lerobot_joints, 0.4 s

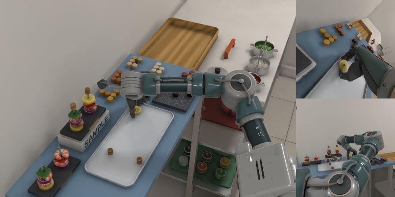R joints 119 43 -118 79 74 -92 97, 637 -332 21, 0 -1 -100, 40 -91 1, 49, tips 15 15 124, 23 79 126, 6 78 125, -10 40 66, -22 39 59. Torso joints 456. Base. Camera 27 513 957, 42 -64 -65, -83 -55 0
{"j1.pos": 119.0, "j2.pos": 43.1, "j3.pos": -117.8, "j4.pos": 79.3, "j5.pos": 74.2, "j6.pos": -91.9, "j7.pos": 97.1, "grip.pos": 51, "thumb_x.pos": 15.2, "thumb_y.pos": 14.8, "thumb_z.pos": 124.5, "index_x.pos": 23.4, "index_y.pos": 78.7, "index_z.pos": 125.7, "middle_x.pos": 6.1, "middle_y.pos": 78.4, "middle_z.pos": 125.3, "ring_x.pos": -9.9, "ring_y.pos": 39.7, "ring_z.pos": 66.1, "little_x.pos": -21.6, "little_y.pos": 38.9, "little_z.pos": 59.4, "t1.pos": 456.0, "forward.pos": 0.0, "left.pos": 0.0, "turn_left.pos": 0.0}

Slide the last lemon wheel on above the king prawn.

{"j1.pos": 118.5, "j2.pos": 43.3, "j3.pos": -117.7, "j4.pos": 79.4, "j5.pos": 74.1, "j6.pos": -91.4, "j7.pos": 97.5, "grip.pos": 43, "thumb_x.pos": 15.3, "thumb_y.pos": 20.2, "thumb_z.pos": 124.3, "index_x.pos": 23.4, "index_y.pos": 73.7, "index_z.pos": 125.7, "middle_x.pos": 6.1, "middle_y.pos": 73.4, "middle_z.pos": 125.3, "ring_x.pos": -10.0, "ring_y.pos": 39.7, "ring_z.pos": 66.0, "little_x.pos": -21.4, "little_y.pos": 38.9, "little_z.pos": 59.5, "t1.pos": 455.9, "forward.pos": 0.0, "left.pos": 0.0, "turn_left.pos": 0.0}
